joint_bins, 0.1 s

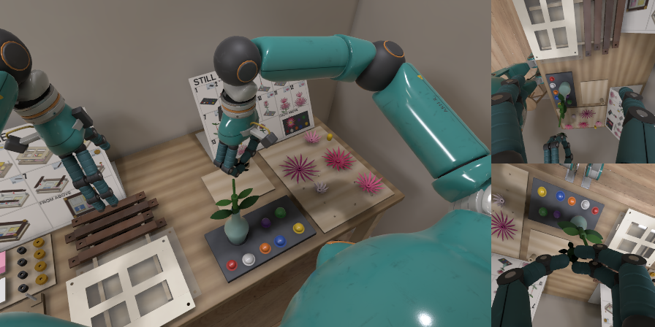R joints 123 34 -64 92 109 -102 -23, 406 45 291, -2 1 -100, -36 93 2, 4, tips 0 -13 129, 12 9 131, -12 5 130. L joints 118 82 -69 88 -61 106 30, 477 291 344, -4 -19 -98, 98 -18 -1, 126, tips 0 75 145, 12 -74 147, -12 -74 147. Torso joints 436. Base. Camera 47 227 750, 58 -32 -75, -49 -87 -1

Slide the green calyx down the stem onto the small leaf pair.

128 124 127 124 127 128 127 0 128 128 128 128 128 128 128 128 128 128 128 128 128 128 128 128 255 128 128 128 128 128 128 128 128 128 128 128 128 128
